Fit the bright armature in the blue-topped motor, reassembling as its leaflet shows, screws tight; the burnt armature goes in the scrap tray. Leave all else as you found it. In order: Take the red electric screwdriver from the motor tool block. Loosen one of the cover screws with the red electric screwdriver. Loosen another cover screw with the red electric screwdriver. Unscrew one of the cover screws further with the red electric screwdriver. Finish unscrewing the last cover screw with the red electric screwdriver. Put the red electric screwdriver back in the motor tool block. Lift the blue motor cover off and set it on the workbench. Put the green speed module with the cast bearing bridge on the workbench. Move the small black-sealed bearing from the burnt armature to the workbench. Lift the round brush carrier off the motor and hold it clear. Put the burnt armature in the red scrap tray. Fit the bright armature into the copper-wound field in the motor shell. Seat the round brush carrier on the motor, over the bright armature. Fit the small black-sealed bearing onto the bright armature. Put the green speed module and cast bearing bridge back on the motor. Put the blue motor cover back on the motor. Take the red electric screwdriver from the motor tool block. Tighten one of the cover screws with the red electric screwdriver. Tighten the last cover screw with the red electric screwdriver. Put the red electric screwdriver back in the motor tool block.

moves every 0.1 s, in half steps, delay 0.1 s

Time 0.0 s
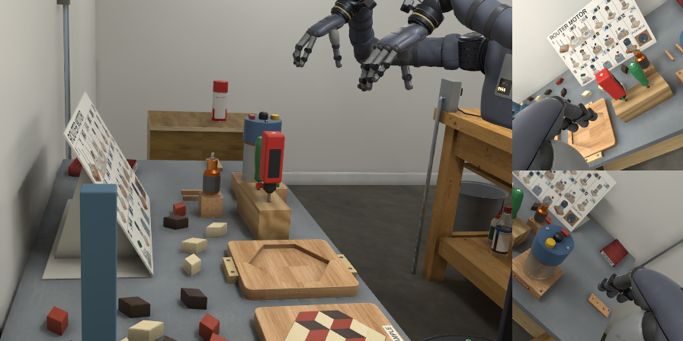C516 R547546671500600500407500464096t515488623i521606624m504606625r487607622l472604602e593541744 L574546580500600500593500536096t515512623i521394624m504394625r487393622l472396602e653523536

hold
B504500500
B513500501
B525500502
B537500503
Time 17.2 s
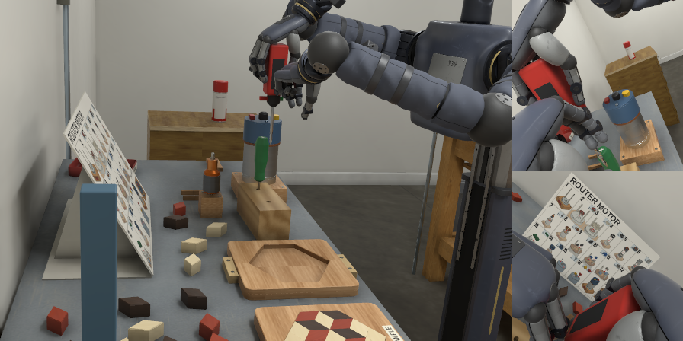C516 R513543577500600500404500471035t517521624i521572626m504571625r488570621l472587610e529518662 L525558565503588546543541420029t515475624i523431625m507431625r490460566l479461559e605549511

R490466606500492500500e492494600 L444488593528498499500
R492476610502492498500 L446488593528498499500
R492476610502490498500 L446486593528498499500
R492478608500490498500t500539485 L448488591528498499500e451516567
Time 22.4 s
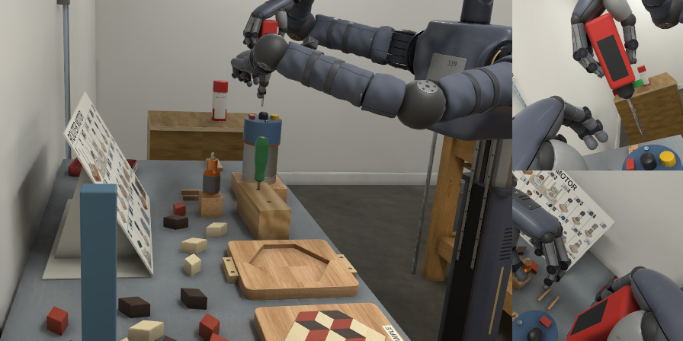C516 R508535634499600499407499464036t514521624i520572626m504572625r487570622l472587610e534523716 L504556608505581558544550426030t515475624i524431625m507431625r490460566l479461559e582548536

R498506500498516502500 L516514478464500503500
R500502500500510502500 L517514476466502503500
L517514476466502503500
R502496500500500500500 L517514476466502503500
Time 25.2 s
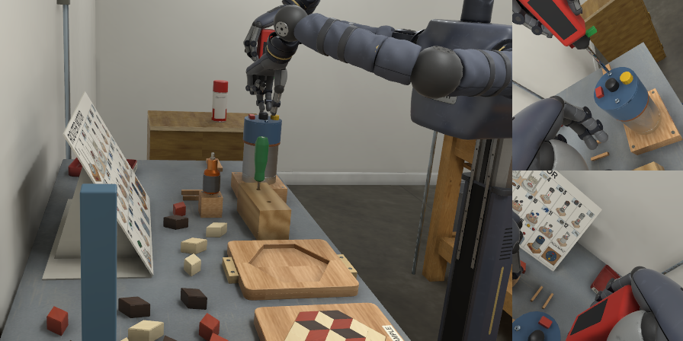C516 R508541634496600498402496478036t515521624i520572626m504571625r487570622l472587610e533525715 L512565593500600500540500409030t515475624i524431625m507431625r490460566l479461559e585532530

R500510500
hold
R498512500
hold
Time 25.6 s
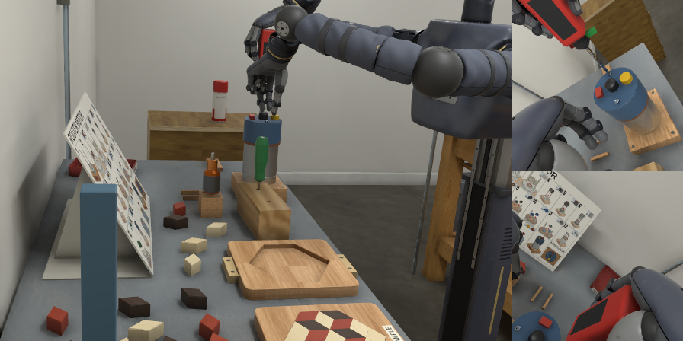C516 R509541634496600498402496479035t515521624i520572626m504571625r487570622l472587610e533525715 L512565593500600500540500409030t515475624i524431625m507431625r490460566l479461559e585532530

hold
R500514500
hold
R498514500
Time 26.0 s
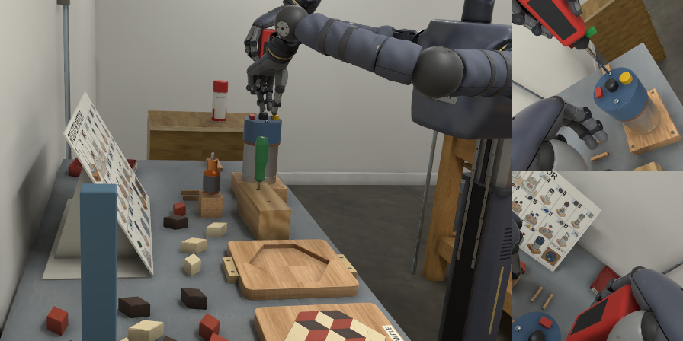C516 R509541634496600498402495479035t515521624i520572626m504571625r487570622l472587610e533525715 L512565593500600500540500409030t515475624i524431625m507431625r490460566l479461559e585532530

hold
hold
hold
hold
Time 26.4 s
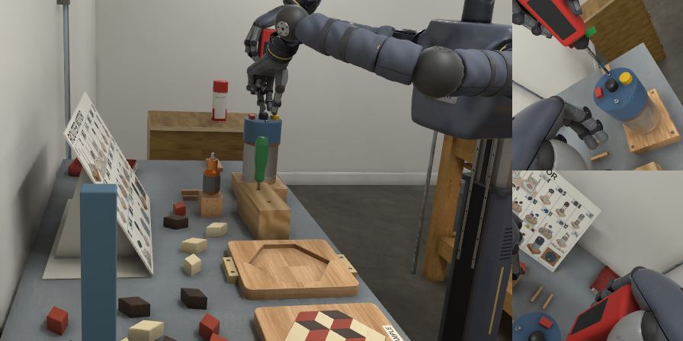C516 R509541634496600498402495479035t515521624i520572626m504571625r487570622l472587610e533525715 L512565593500600500540500409030t515475624i524431625m507431625r490460566l479461559e585532530

hold
R498514500
hold
hold
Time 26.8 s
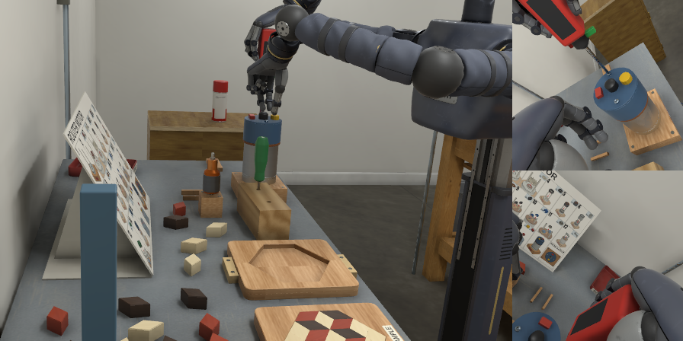C516 R509541634496600498402495479035t515521624i520572626m504571625r487570622l472587610e533525715 L512565593500600500540500409030t515475624i524431625m507431625r490460566l479461559e585532530

R498516500
hold
hold
R498516500
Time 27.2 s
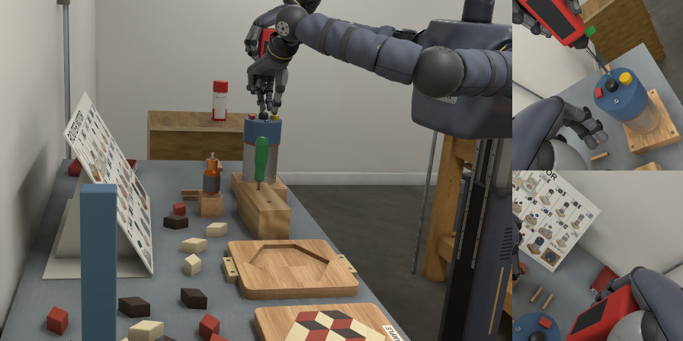C516 R509540634496600498402495479035t515521624i520572626m504571625r487570622l472587610e533525715 L512565593500600500540500409030t515475624i524431625m507431625r490460566l479461559e585532530

hold
R498516500
Rt504540484m500488497
hold
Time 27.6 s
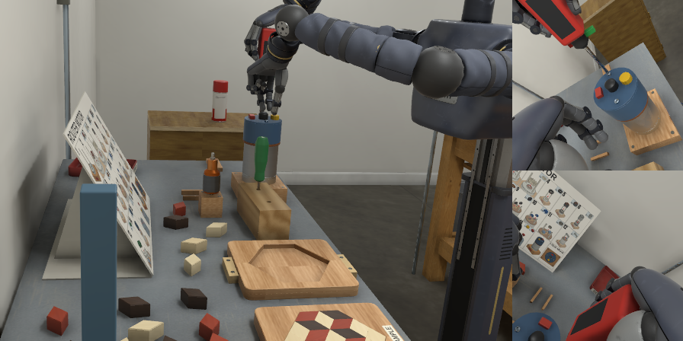C516 R509540634496600498402495479035t515521624i520572626m504571625r487570622l472587610e533525715 L512565593500600500540500409030t515475624i524431625m507431625r490460566l479461559e585532530

hold
R498514500
hold
R498516500
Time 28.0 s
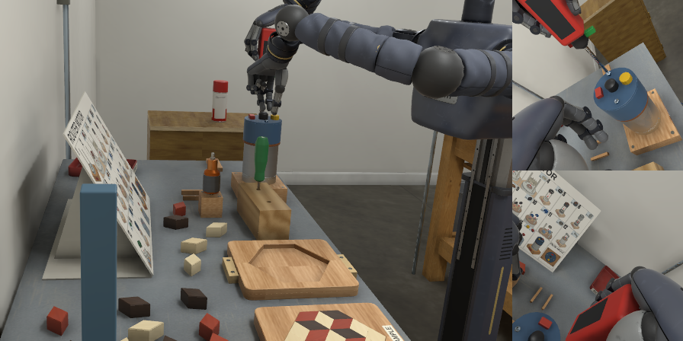C516 R509540634496600498402495479035t516521624i520572626m504572625r487570622l472587610e533525715 L512565593500600500540500409030t515475624i524431625m507431625r490460566l479461559e585532530

L498502500
hold
hold
hold
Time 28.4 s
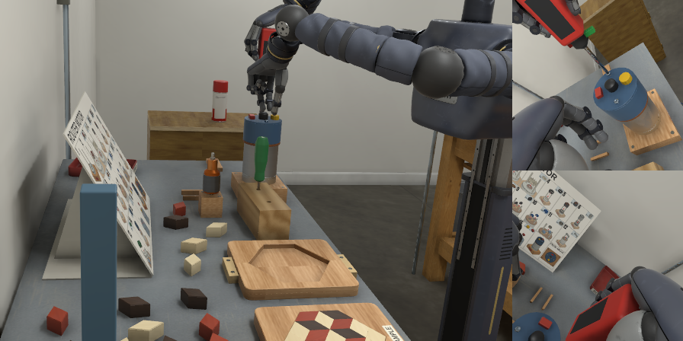C516 R509540634496600498402495479035t516521624i520572626m504572625r487570622l472587610e533525715 L512565593500600500540500409030t515475624i524431625m507431625r490460566l479461559e585532530

R498512500
R498496500t502539484m501487496
R498478498
R500464488
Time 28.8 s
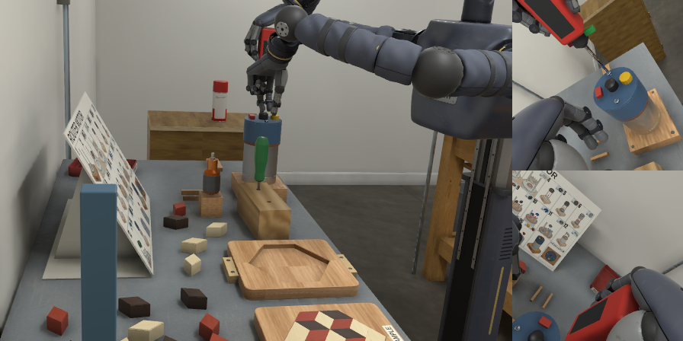C516 R508540634497600498402496478035t516521624i520572626m504572625r487570622l472587610e533524715 L512565593500600500540500409030t515475624i524431625m507431625r490460566l479461559e585532530

R507462474e495468474
R511476452500500498500e493460464
R511490438e487470448
R509500438500500498500t501539485e489474448
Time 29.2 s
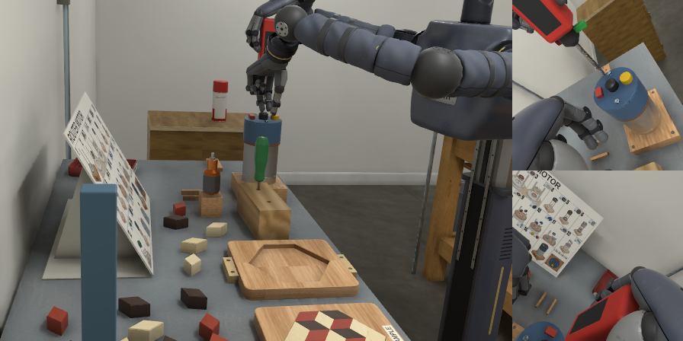C516 R510534626498600498402498478035t516521624i520572626m504572625r487570622l472587610e532518709 L512565593500600500540500409030t515475624i524431625m507431625r490460566l479461559e585532530

R509508448e495476460
R507514470e498486478
R504518490
R502514500
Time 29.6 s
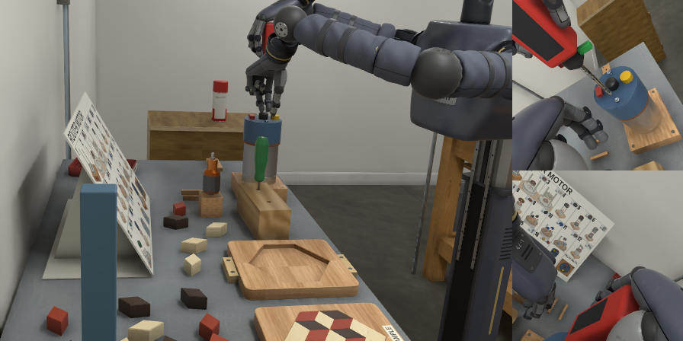C516 R511536617499600498402498479036t516521624i520572626m504572625r487570622l472587610e530514700 L512565592500600500540500409030t515475624i524431625m507431625r490460566l479461559e585532530

hold
hold
hold
R502498498
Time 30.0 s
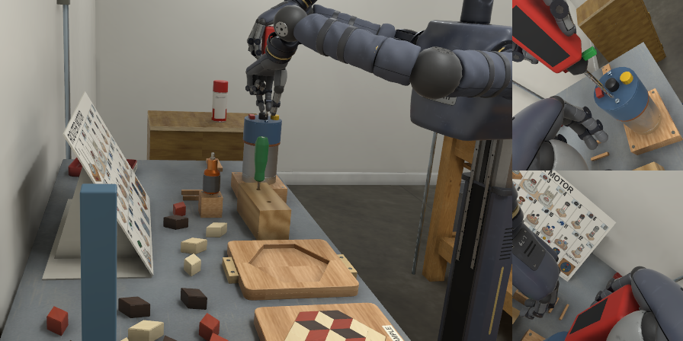C516 R511538617499600498402498478036t516521624i520572626m504572625r487570622l472587610e530515700 L512565593500600500540500409030t515475624i524431625m507431625r490460566l479461559e585532530

R504502498t500539485
R506508498
R504510498
R500510500
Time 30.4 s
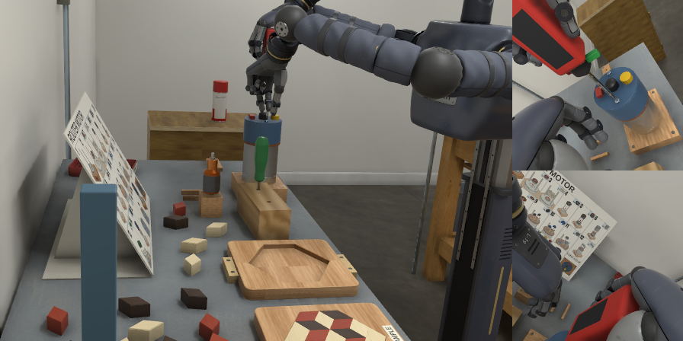C516 R511539616499600498402498478036t516521624i520572626m504572625r487570622l472587610e530515700 L512565593500600500540500409030t515475624i524431625m507431625r490460566l479461559e585532530

R500510500
R502510500
R502510500
hold
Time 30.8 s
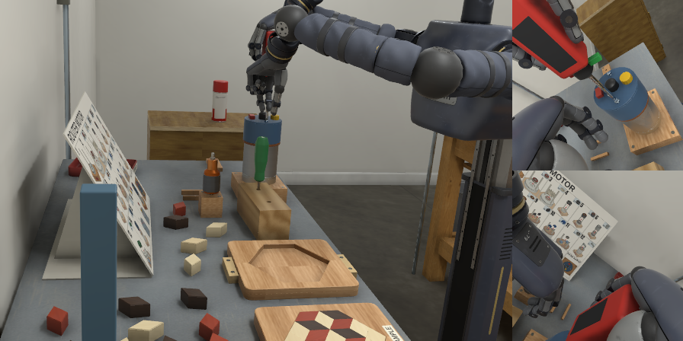C516 R512541616498600498402497479036t515521624i520572626m504572625r487570622l472587610e530516700 L512565593500600500540500409030t515475624i524431625m507431625r490460566l479461559e585532530

R500512500
hold
hold
R500512500
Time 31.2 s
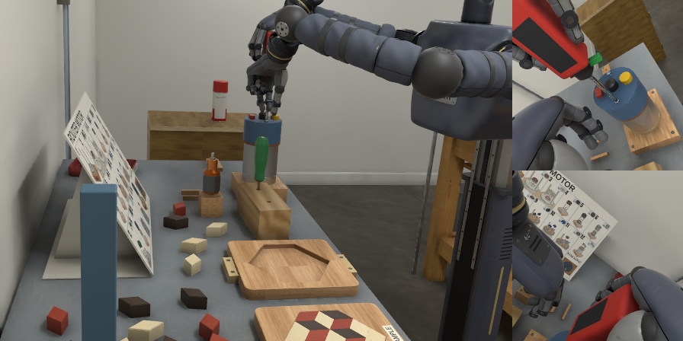C516 R512541616498600498402497479036t515521624i520572626m504572625r487570622l472587610e530517700 L512565593500600500540500409030t515475624i524431625m507431625r490460566l479461559e585532530

hold
hold
hold
R500514500
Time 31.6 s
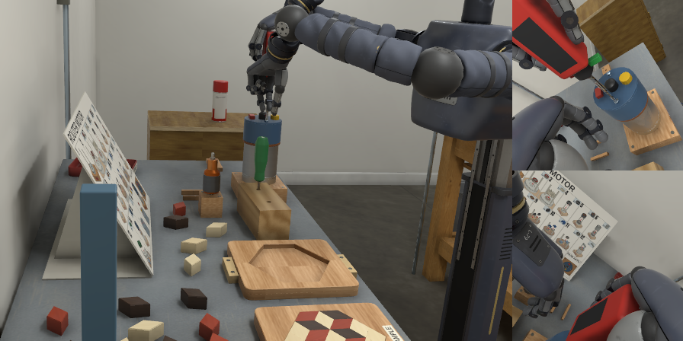C516 R512541616498600498402497479036t515521624i520572626m504572625r487570622l472587610e530517700 L512565593500600500540500409030t515475624i524431625m507431625r490460566l479461559e585532530

hold
hold
R498514500
hold
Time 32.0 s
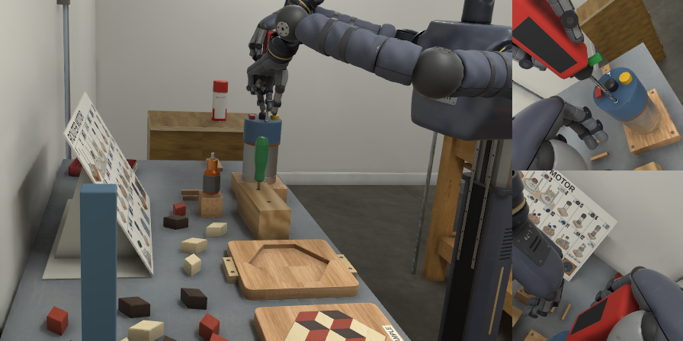C516 R512541616497600497402497479035t515521624i520572626m504572625r487570622l472587610e530517700 L512565593500600500540500409030t515475624i524431625m507431625r490460566l479461559e585532530

hold
R500514500
hold
hold
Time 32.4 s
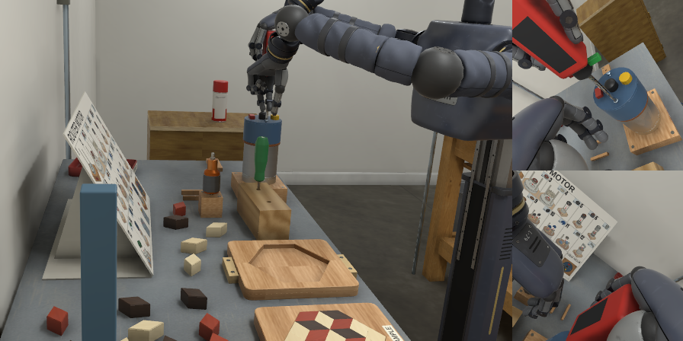C516 R512541616498600498402497479035t515521624i520572626m504572625r487570622l472587610e530517700 L512565593500600500540500409030t515475624i524431625m507431625r490460566l479461559e585532530

hold
hold
hold
R498514502
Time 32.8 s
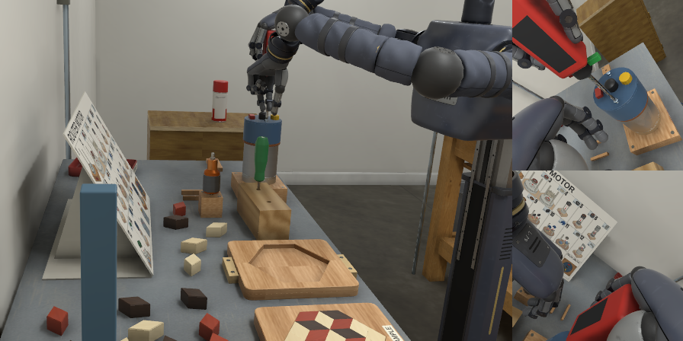C516 R512540616497600497402497479035t515521624i520572626m504572625r487570622l472587610e530516700 L512565593500600500540500409030t515475624i524431625m507431625r490460566l479461559e585532530

hold
hold
R500516500
hold
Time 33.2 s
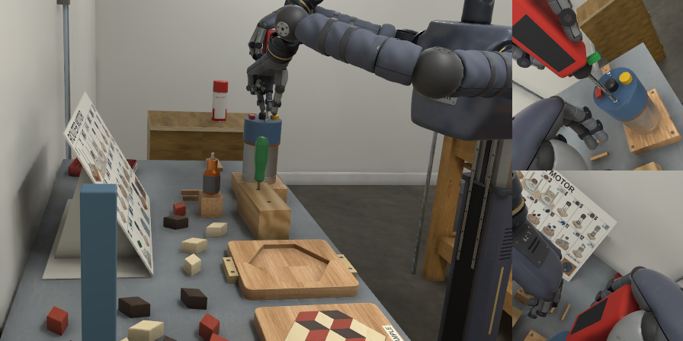C516 R512540616498600497402497479035t515521624i520572626m504572625r487570622l472587610e530516700 L512565593500600500540500409030t515475624i524431625m507431625r490460566l479461559e585532530

hold
hold
hold
hold
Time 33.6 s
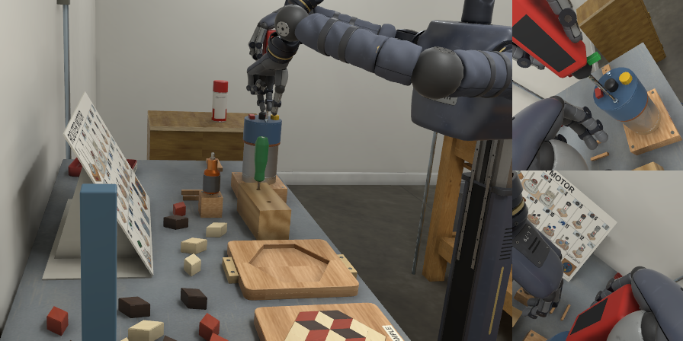C516 R512540616497600497402497479035t515521624i520572626m504572625r487570622l472587610e530516700 L512565593500600500540500409030t515475624i524431625m507431625r490460566l479461559e585532530

hold
R498514500
hold
R500516500
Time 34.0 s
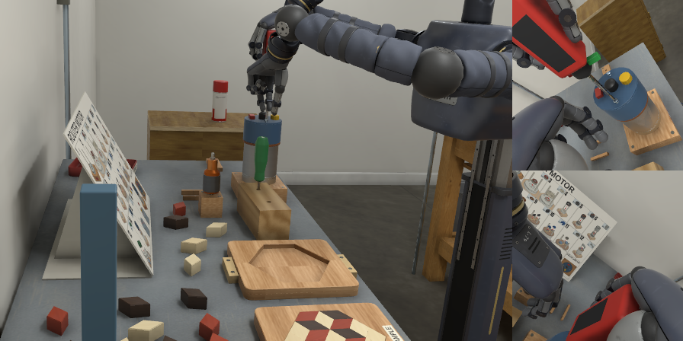C516 R512540616498600497402497479036t515521624i520572626m504572625r487570622l472587610e530516700 L512565593500600500540500409030t515475624i524431625m507431625r490460566l479461559e585532530

hold
hold
hold
R498512500
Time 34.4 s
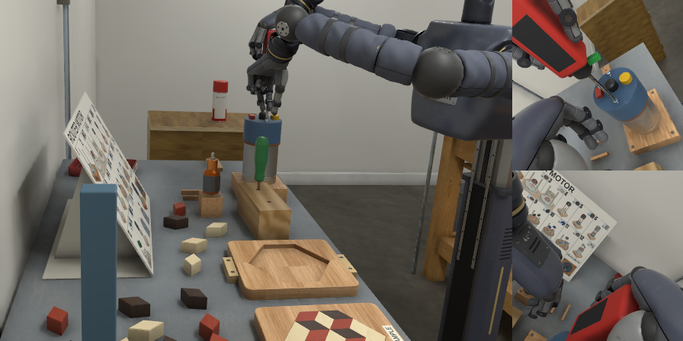C516 R512540616497600497402497479035t515521624i520572626m504572625r487570622l472587610e530516700 L512565593500600500540500409030t515475624i524431625m507431625r490460566l479461559e585532530

R498496500
R498480502
R496466512
R495462526m501486495r501494498
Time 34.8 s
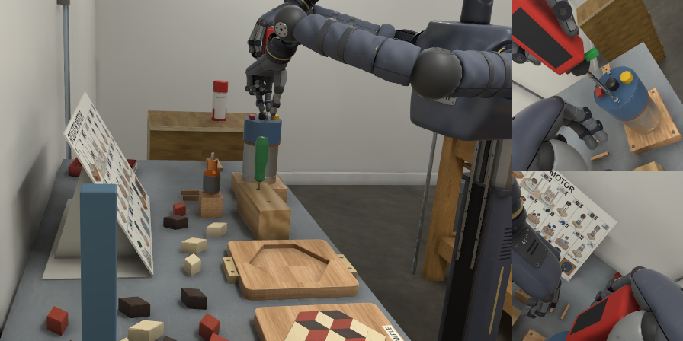C516 R511539616499600498402498478036t515521624i520572626m504572625r487570622l472587610e530516700 L512565593500600500540500409030t515475624i524431625m507431625r490460566l479461559e585532530

R495474548500500500500
R489490564
R485500566502500498500
R487502556
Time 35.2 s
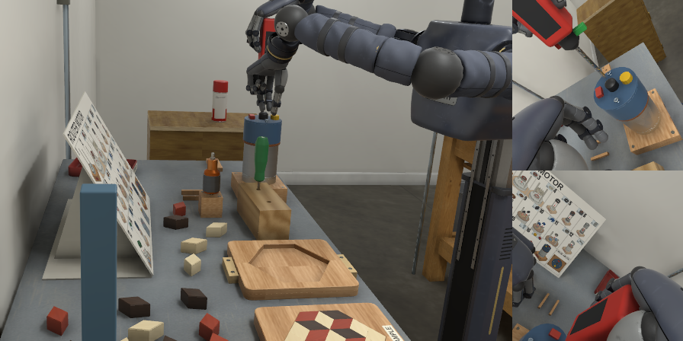C516 R510534626499600498402498478036t515521624i520572626m504572625r487570622l472587610e532516708 L512565593500600500540500409030t515475624i524431625m507431625r490460566l479461559e585532530

R493510534
R500518514
R502514502
hold
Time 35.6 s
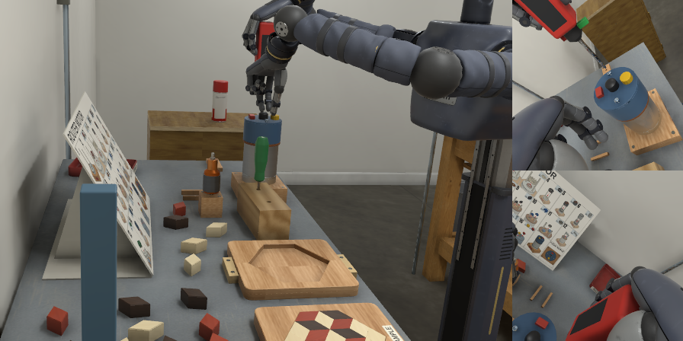C516 R507536634499600499402499478036t515521624i520572626m504572625r487570622l472587610e535519715 L512565593500600500540500409030t515475624i524431625m507431625r490460566l479461559e585532530

hold
hold
hold
R502502498
R502506496
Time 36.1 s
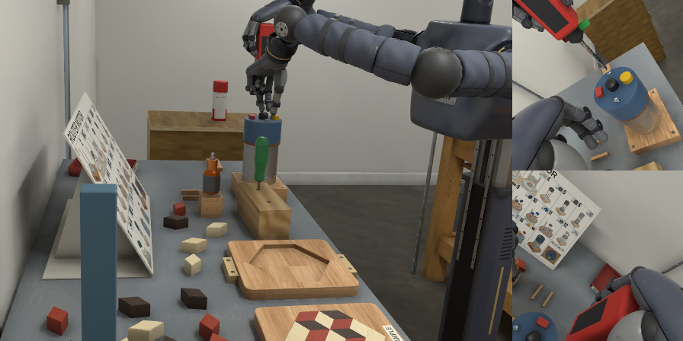C516 R507537634499600499402499478036t515521624i520572626m504572625r487570622l472587610e535519715 L512565593500600500540500409030t515475624i524431625m507431625r490460566l479461559e585532530

R500508496
R500506498
R502504500
R502506500
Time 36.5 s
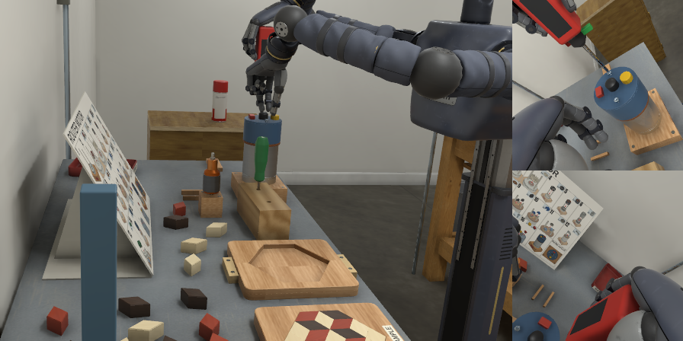C516 R507539633500600499402499478036t515521624i520572626m504572625r487570622l472587610e534520715 L512565593500600500540500409030t515475624i524431625m507431625r490460566l479461559e585532530

R500506500
R500506500
R502508500
R502510500
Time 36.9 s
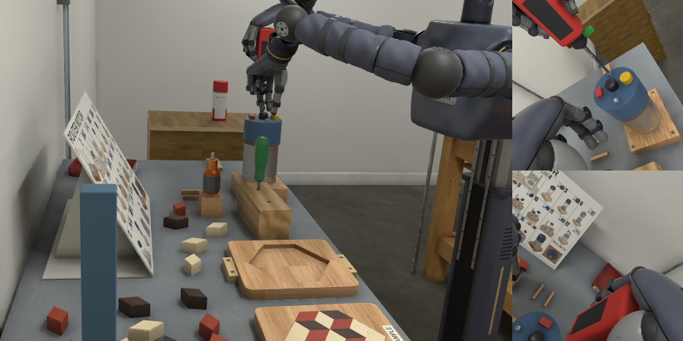C516 R508540633499600499402499478036t515521624i520572626m504572625r487570621l472587610e534520715 L512565593500600500540500409030t515475624i524431625m507431625r490460566l479461559e585532530

R500512500
hold
hold
R500514500
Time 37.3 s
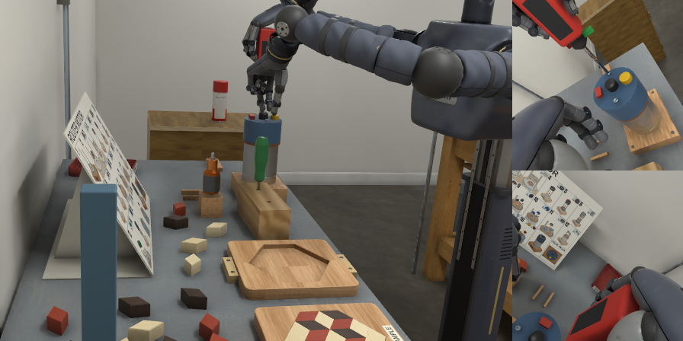C516 R508540633499600499402498479035t515521624i520572626m504572625r487570621l472587610e534521716 L512565593500600500540500409030t515475624i524431625m507431625r490460566l479461559e585532530

hold
Rr501495499
hold
R498516502
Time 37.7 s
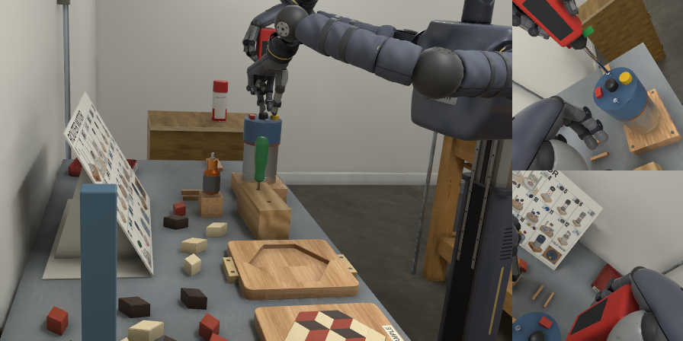C516 R508540633498600499402498479035t515521624i520572626m504572625r487570621l472587610e534521716 L512565593500600500540500409030t515475624i524431625m507431625r490460566l479461559e585532530

hold
R500514500
hold
hold
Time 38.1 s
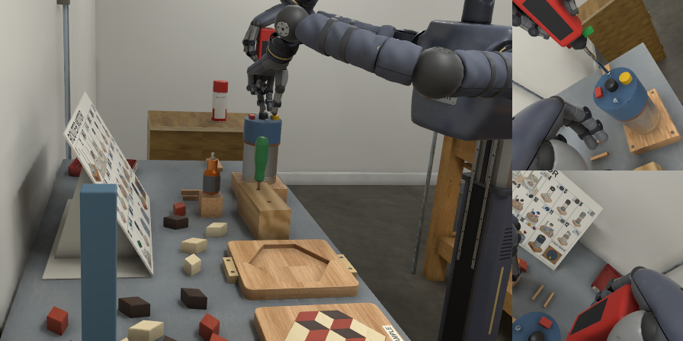C516 R508540633498600499402498479035t515521624i520572626m504572625r487570621l472587610e534521716 L512565593500600500540500409030t515475624i524431625m507431625r490460566l479461559e585532530

R498516500
hold
hold
hold
